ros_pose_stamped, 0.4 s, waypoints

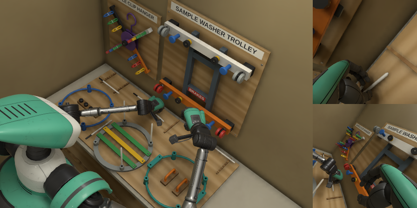R 545 -207 1164, 30 37 -88, 55 69 48, 17, tips 15 31 124, 23 62 125, 6 63 125, -10 40 66, -21 39 59. L 693 74 861, 17 28 -95, -99 7 -16, 17, tips 15 -31 124, 24 -63 125, 6 -62 125, -10 -40 66, -22 -39 60. Base. Camera -187 -659 2204, 51 43 -75, 69 -73 6
right_pose: {position: {x: 0.5447, y: -0.2068, z: 1.1641}, orientation: {x: 0.320, y: 0.914, z: 0.234, w: 0.084}}
right_gripper: {position: 0.0169}
right_thumb: {thumb_x: 0.0152, thumb_y: 0.0307, thumb_z: 0.1244}
right_index: {index_x: 0.0233, index_y: 0.0625, index_z: 0.1253}
right_middle: {middle_x: 0.0058, middle_y: 0.0629, middle_z: 0.1252}
right_ring: {ring_x: -0.0098, ring_y: 0.0403, ring_z: 0.0659}
right_little: {little_x: -0.0211, little_y: 0.0390, little_z: 0.0593}
left_pose: {position: {x: 0.6925, y: 0.0737, z: 0.8614}, orientation: {x: -0.682, y: 0.713, z: 0.042, w: 0.159}}
left_gripper: {position: 0.0169}
left_thumb: {thumb_x: 0.0153, thumb_y: -0.0307, thumb_z: 0.1242}
left_index: {index_x: 0.0238, index_y: -0.0628, index_z: 0.1254}
left_middle: {middle_x: 0.0064, middle_y: -0.0624, middle_z: 0.1250}
left_ring: {ring_x: -0.0098, ring_y: -0.0401, ring_z: 0.0663}
left_little: {little_x: -0.0216, little_y: -0.0388, little_z: 0.0599}
base: {forward: 0.0000, left: 0.0000, turn_left: 0.000}

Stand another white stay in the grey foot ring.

right_pose: {position: {x: 0.5447, y: -0.2066, z: 1.1635}, orientation: {x: 0.318, y: 0.915, z: 0.233, w: 0.086}}
right_gripper: {position: 0.0177}
right_thumb: {thumb_x: 0.0153, thumb_y: 0.0302, thumb_z: 0.1244}
right_middle: {middle_x: 0.0058, middle_y: 0.0632, middle_z: 0.1252}
right_ring: {ring_x: -0.0099, ring_y: 0.0407, ring_z: 0.0655}
right_little: {little_x: -0.0209, little_y: 0.0396, little_z: 0.0585}
left_pose: {position: {x: 0.6953, y: 0.0780, z: 0.8473}, orientation: {x: -0.682, y: 0.712, z: 0.042, w: 0.159}}
left_gripper: {position: 0.0166}
left_thumb: {thumb_x: 0.0153, thumb_y: -0.0305, thumb_z: 0.1243}
left_index: {index_x: 0.0234, index_y: -0.0622, index_z: 0.1251}
left_middle: {middle_x: 0.0063, middle_y: -0.0629, middle_z: 0.1248}
left_ring: {ring_x: -0.0099, ring_y: -0.0397, ring_z: 0.0664}
left_little: {little_x: -0.0214, little_y: -0.0388, little_z: 0.0600}
base: {forward: 0.0007, left: -0.0002, turn_left: 0.001}
